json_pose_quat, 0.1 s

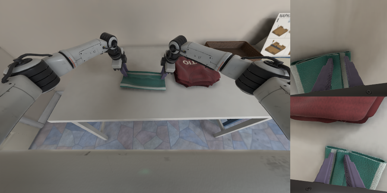R 643 -122 835, 26 9 -96, -96 5 -26, 29. L 670 138 835, 25 -12 -96, 96 -5 26, 31. Base. Head 0 56. Camera 141 0 1311, 56 0 -83, 0 -100 0
{"right": {"position": [0.643, -0.122, 0.835], "rotation": [0.128, -0.688, 0.711, -0.059], "gripper": 0.029}, "left": {"position": [0.670, 0.138, 0.835], "rotation": [0.130, 0.722, 0.678, 0.052], "gripper": 0.031}, "base": [0.000, 0.000, 0.000], "head": [0.001, 0.975]}

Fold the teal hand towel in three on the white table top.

{"right": {"position": [0.643, -0.123, 0.838], "rotation": [0.125, -0.689, 0.712, -0.056], "gripper": 0.034}, "left": {"position": [0.670, 0.138, 0.838], "gripper": 0.034}}
